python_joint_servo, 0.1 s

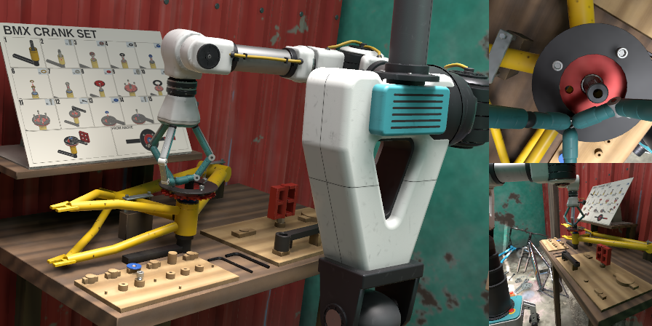R joints 96 25 -88 108 92 -92 -105, 547 3 129, 0 0 -100, -99 -14 0, 5, tips 0 -7 167, 7 5 168, -9 5 167. Torso joints 307. Base. Camera -675 800 531, 76 -61 -22, -60 -79 11
arm.servo_j([1.676, 0.434, -1.544, 1.888, 1.610, -1.605, -1.830])
arm.gripper.move(0.005)
arm.move_thumb(0.000, -0.007, 0.167)
arm.move_index(0.007, 0.005, 0.168)
arm.move_middle(-0.009, 0.005, 0.167)
torso.move(0.307)
base.move(0.000, 0.000, 0.000)

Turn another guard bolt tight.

arm.servo_j([1.685, 0.430, -1.557, 1.857, 1.614, -1.593, -1.632])
arm.gripper.move(0.000)
arm.move_thumb(0.000, -0.005, 0.166)
arm.move_index(0.003, 0.002, 0.165)
arm.move_middle(-0.003, 0.001, 0.165)
